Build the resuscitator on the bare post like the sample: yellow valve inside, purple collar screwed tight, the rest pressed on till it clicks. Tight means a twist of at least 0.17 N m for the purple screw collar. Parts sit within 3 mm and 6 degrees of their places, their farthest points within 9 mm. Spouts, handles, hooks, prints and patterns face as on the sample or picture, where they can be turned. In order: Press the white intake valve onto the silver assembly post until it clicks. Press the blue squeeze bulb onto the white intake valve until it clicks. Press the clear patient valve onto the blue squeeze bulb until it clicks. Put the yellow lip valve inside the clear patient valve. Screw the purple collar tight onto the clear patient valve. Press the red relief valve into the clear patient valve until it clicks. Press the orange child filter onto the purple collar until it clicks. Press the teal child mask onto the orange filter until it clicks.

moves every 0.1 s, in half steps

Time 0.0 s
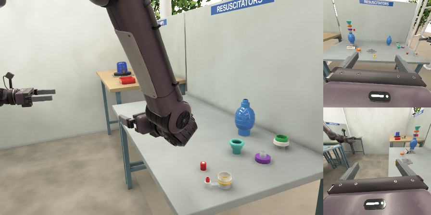C516 R479556420448507585585497552110e484476331 L381552491595507531531502405110e282479449

R498498498 L498498498
B502501499
B509502495
R500500500 B518503490
B526505486
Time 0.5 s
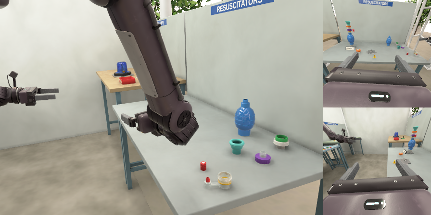C516 R481556422450507586586497550110e485476333 L385552495596507529529502404110e284478454

B533507482
B540508479
L500502504 B546509476
B550509473
B553510471
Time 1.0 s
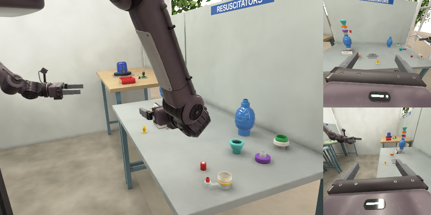C516 R495556436458507590591497542110e490476345 L406552518598507520520502402110e301479483

B554510471
B554510471
B553510471
B551510472
B547509474
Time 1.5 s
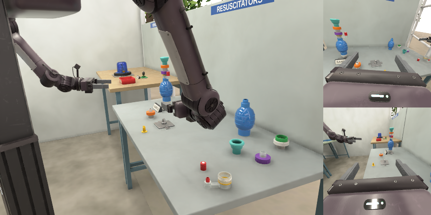C516 R515556450469507595595497531110e500476362 L436553543599507508508502400110e330479524

B542508477
B536507481
B529505485
B521504489
B513503493
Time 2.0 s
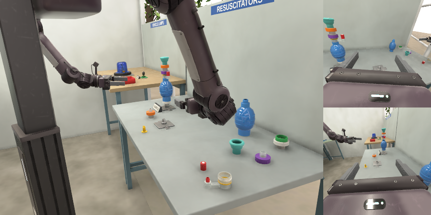C516 R525557456474507596596497526110e504476368 L451553552600507503502502400110e343478538

hold
hold
hold
hold
L502500502
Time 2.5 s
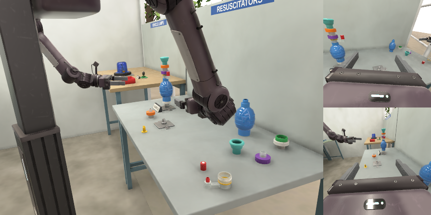C516 R524556456474507596597497526110e504476369 L451552552600507502502502400110e344478539

hold
hold
hold
hold
hold
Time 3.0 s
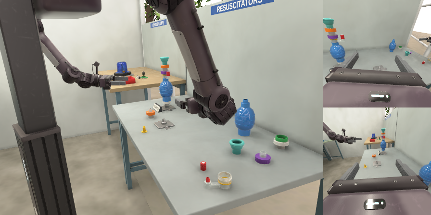C516 R525556456474507596597497526110e505476369 L451552552600507502502502400110e344478539

R522494502496508498464 L499486514499496508500
R551492506492518499500 L503474530498490518500
R571490508488526499500 L503464540498486524500
R579488509486530499500 L502458546496484528500
R587484507484532499500 L500454548495484531500
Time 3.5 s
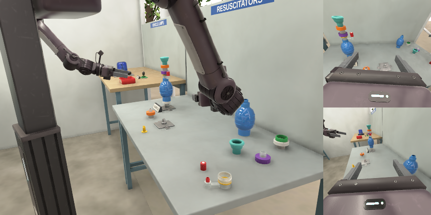C516 R542554458495517598600498505087e504474367 L452544562595528513513501401110e341465548

R589484506484532499500 L500452548495482531500
R587486507484532501500 L500452548493482531500
R589486504484532501500 L500454548493482531500
R587486505484532503500 L498454546492482529500
R587486505484532503500 L498454544490484527500
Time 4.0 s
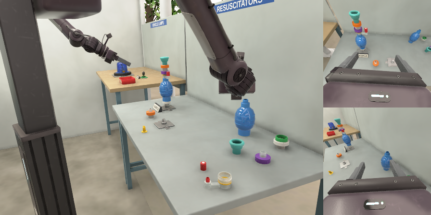C516 R567550460524532592597499475074e507469365 L452531575580555525530500405110e344440559

R587484505484532505500 L497460536492486523500
R587484503484534505500 L498472526494490519500
R585484503485532507500 L497484514
R583484503487532507500 L496494504500498502500
R585484503487532507500
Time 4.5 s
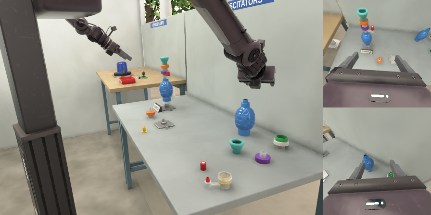C516 R592547461547546575585499447074e511469369 L452526581571564528536500407110e347429562

R582486501487532509500 L498498498500500500500
R582484501487532511500
R576486501489530511500
R562486501491526509500
R546490500493520507500
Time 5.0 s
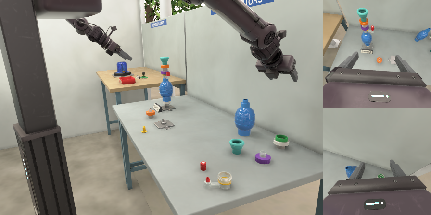C516 R612543462560558555567500426074e516471378 L452526581571564528536500407110e347429562

R524492500
hold
hold
hold
hold
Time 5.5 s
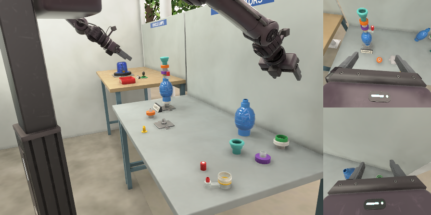C516 R614543462561559553565500424074e518472381 L452526580571564527536500407110e347428562

R498498498500502500500
L496498498
R498498498500500500500 L496498498
hold
hold
hold
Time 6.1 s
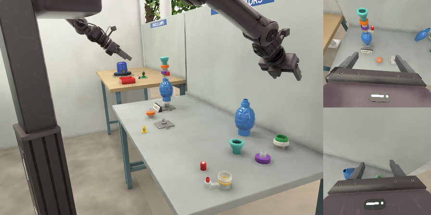C516 R614543462561559552565500424074e518472381 L452526580571564528536500407110e347428562

R498500498 L498500498
R498508498e498514504 L498508498e498514500
R496518498e498526504 L498518498e500524500
R496528498e500534502 L498528500e500534500
R498534500e502540504 L498536500e498542498
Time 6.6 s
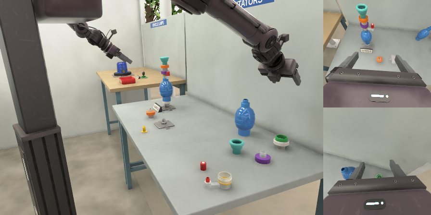C516 R614548462561560552565500424074e517476381 L452531581571564528536500407110e347432562

R500542500e503546506 L498544498e496552498
R498550498e501550510 L498550498e496562498
R498546498e501546508 L498546498e496554498
R498542498e503542506 L496542498e498550498
R498540498e503542506 L496540498e498548498
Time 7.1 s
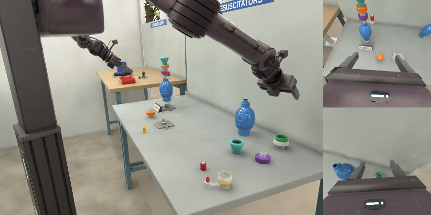C516 R614562462561559552565500424074e517489381 L452545580571564527536500407110e346446562

R498536498e500542504 L498536500e500544500
R498536498e500542504 L498536500e500544500
R498536500e502540504 L498538498e500542500
R498538500e502542504 L498538498e500544500
R498540498e500544504 L498540498e498546500
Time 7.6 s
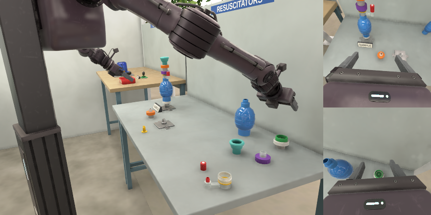C516 R614573462561559552565500424074e517500381 L452556581571564528536500407110e346457562

R498542498e500544504 L498540498e498548498
R498540498e500544504 L498540498e498548500
R498538498e500542504 L498538500e500546500
R498534500e502540504 L498536500e500542500
R498536500e502542504 L498538498e500544500
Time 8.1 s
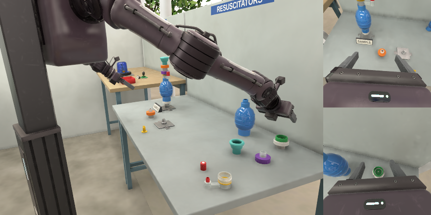C516 R614584462561559552565500424074e517511381 L452567581571564528536500407110e346469562

R498538498e500542504 L498540498e500546500
R498538498e500540504 L498538498e498546498
R498538498e502540504 L498536500e498544498
R498538498e502542504 L498538498e500544500
R498534500e500542502 L498536498e500540500
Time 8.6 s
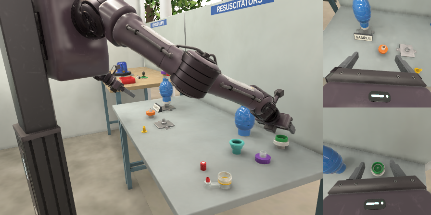C516 R614595462561559552565500424074e517523381 L452578580571564527536500407110e346480562

R498526500e502538500 L498528500e502530502
R498516498e502526500 L498516500e502518502
R500506498e502512502 L498506498
hold
hold
hold
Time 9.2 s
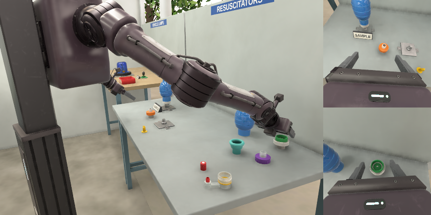C516 R614598462561559552565500424074e517528380 L452581581571564528536500407110e347484562

hold
R503518506
R509536511
R511542513
R511538511
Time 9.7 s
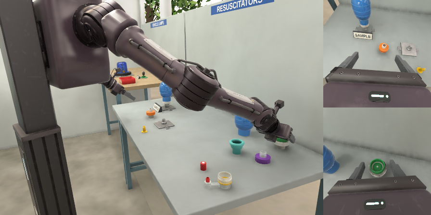C516 R617606464561560552565500424074e518532386 L452582581571564527536500407110e347484562

R505534508
R502526504
R500514500
R498504498
hold
R498498498500500500460
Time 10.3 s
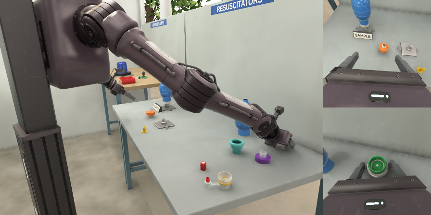C516 R617611465561559552565500424074e518535392 L452582581571564527536500407110e347484562

R498498498500500500460
R500498498500500500460
hold
R498498500500500500460
R498498500500500500490
R498498498500500500490
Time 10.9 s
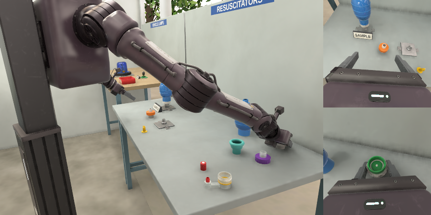C516 R617611465561560552565500424054e518535392 L452582581571564527536500407110e347484562

R498498498500500500490
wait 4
R486472503500498500500
R471448509500494500500
R441444517500488500500
R414452528502480500500
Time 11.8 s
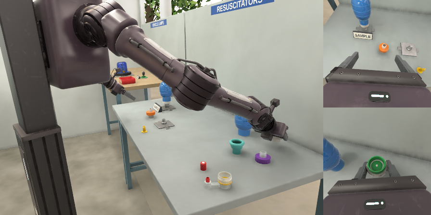C516 R611603467558560555568500427054e517530383 L452582581571564527536500407110e347484562

R400456533502478500500
R399456535500478500500
R401456535500478500500
R401458535500476500500
R399462537500476500500
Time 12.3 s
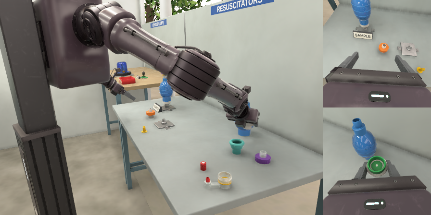C516 R583591477546560566582500443054e515520370 L452582581571564527536500407110e347484562

R397466541500476500500
R400472547502476500500
R402480553502476500500
R405488558500476500500
R405494564500474500500
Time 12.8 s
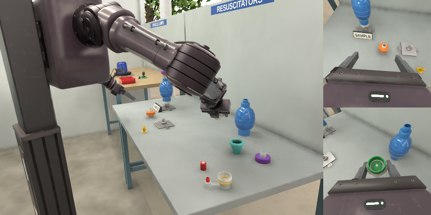C516 R556585491530559575593500463054e515519369 L452582581571564528536500407110e347484562

R408504568500474500500
R414512570500476500500
R418520573500476502500
R422524577500476500500
R424528577500478500500
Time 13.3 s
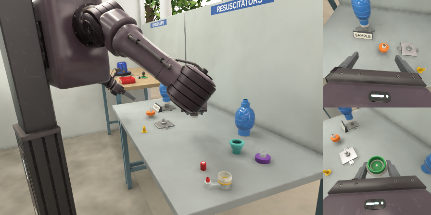C516 R532589511511560579599500486054e515532382 L452582581571564527536500407110e347484562

R426530577500478500500
R428530576500478500500
R432528572500478500500
R443524559500482500500
R457518542500488500500e488522549
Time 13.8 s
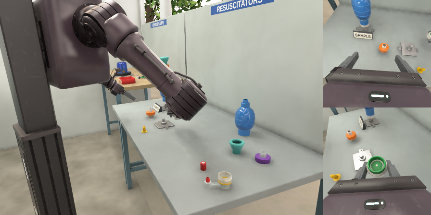C516 R513597532495560580600500506054e513543401 L452582581571564527536500407110e347484562

R476508520500494500500
hold
hold
hold
hold
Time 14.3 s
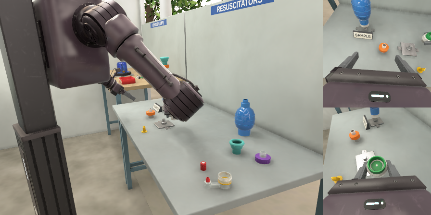C516 R510598535493560580600500509054e512545404 L452582581571564527536500407110e347484562

hold
R502500498
hold
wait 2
R487498511
R472498525
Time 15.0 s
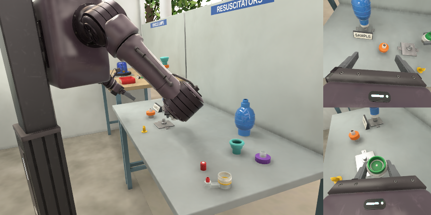C516 R509599536493560580600500509054e512545405 L452582581571564527536500407110e347484562

R463500533
R463500535
R463500533
R463500531
R470504525
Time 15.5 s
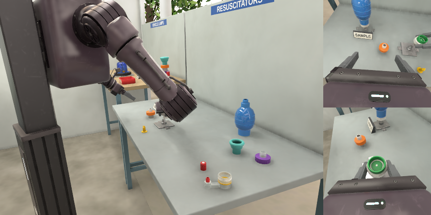C516 R499599546493560580600500509054e509549414 L452582581571564527536500407110e347484562

R479508518502498502500
R491510507
R496510500
R500510496
R500512496
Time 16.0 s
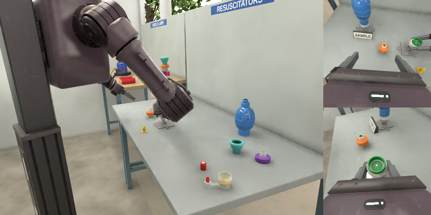C516 R496602549492559580599500510054e507550417 L452582581571564527536500407110e347484562

R500508498
hold
hold
R500510498
R500518498
